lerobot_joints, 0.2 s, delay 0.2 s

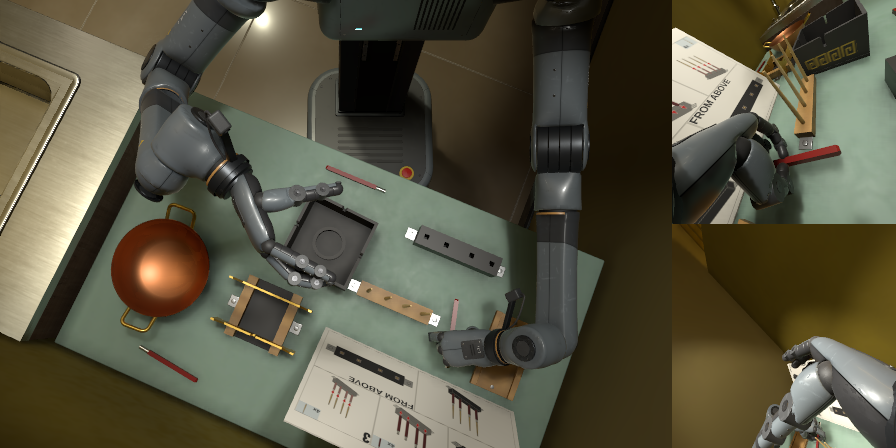R joints 13 41 14 123 -94 56 -120, 493 -123 462, 10 98 -17, 99 -9 4, 96, tips 17 -13 122, 29 106 123, 6 107 125, -18 107 121. L joints 46 17 -5 36 -123 78 95, 645 122 22, -4 1 -100, -18 98 1, 0, tips 17 -35 107, 25 -55 108, 6 -44 67, -13 -41 58. Torso joints 704. Base. Camera 594 -114 1159, -16 0 -99, 0 100 0
{"right_j1.pos": 12.8, "right_j2.pos": 40.8, "right_j3.pos": 13.6, "right_j4.pos": 122.6, "right_j5.pos": -94.2, "right_j6.pos": 55.8, "right_j7.pos": -120.2, "right_grip.pos": 100, "right_thumb_x.pos": 16.8, "right_thumb_y.pos": -12.7, "right_thumb_z.pos": 121.9, "right_index_x.pos": 29.1, "right_index_y.pos": 106.0, "right_index_z.pos": 123.5, "right_middle_x.pos": 5.6, "right_middle_y.pos": 107.0, "right_middle_z.pos": 124.6, "right_ring_x.pos": -18.0, "right_ring_y.pos": 106.8, "right_ring_z.pos": 121.1, "left_j1.pos": 45.7, "left_j2.pos": 16.7, "left_j3.pos": -4.9, "left_j4.pos": 36.4, "left_j5.pos": -122.7, "left_j6.pos": 78.1, "left_j7.pos": 95.2, "left_grip.pos": 0, "left_thumb_x.pos": 17.2, "left_thumb_y.pos": -34.8, "left_thumb_z.pos": 106.7, "left_index_x.pos": 24.6, "left_index_y.pos": -54.6, "left_index_z.pos": 108.3, "left_middle_x.pos": 5.6, "left_middle_y.pos": -43.8, "left_middle_z.pos": 66.6, "left_ring_x.pos": -13.4, "left_ring_y.pos": -41.1, "left_ring_z.pos": 58.4, "t1.pos": 703.7, "forward.pos": 0.0, "left.pos": 0.0, "turn_left.pos": 0.0}

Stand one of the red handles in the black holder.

{"right_j1.pos": 12.8, "right_j2.pos": 40.8, "right_j3.pos": 13.6, "right_j4.pos": 122.6, "right_j5.pos": -94.2, "right_j6.pos": 55.8, "right_j7.pos": -120.2, "right_grip.pos": 100, "right_thumb_x.pos": 16.8, "right_thumb_y.pos": -12.7, "right_thumb_z.pos": 121.9, "right_index_x.pos": 29.1, "right_index_y.pos": 105.9, "right_index_z.pos": 123.5, "right_middle_x.pos": 5.6, "right_middle_y.pos": 107.0, "right_middle_z.pos": 124.6, "right_ring_x.pos": -18.0, "right_ring_y.pos": 106.8, "right_ring_z.pos": 121.1, "left_j1.pos": 45.7, "left_j2.pos": 17.0, "left_j3.pos": -5.0, "left_j4.pos": 37.5, "left_j5.pos": -122.5, "left_j6.pos": 78.8, "left_j7.pos": 96.0, "left_grip.pos": 0, "left_thumb_x.pos": 18.1, "left_thumb_y.pos": -39.2, "left_thumb_z.pos": 105.4, "left_index_x.pos": 24.7, "left_index_y.pos": -48.9, "left_index_z.pos": 105.2, "left_middle_x.pos": 5.6, "left_middle_y.pos": -43.8, "left_middle_z.pos": 63.6, "left_ring_x.pos": -13.4, "left_ring_y.pos": -42.1, "left_ring_z.pos": 56.4, "t1.pos": 703.8, "forward.pos": 0.2, "left.pos": 0.0, "turn_left.pos": 0.0}
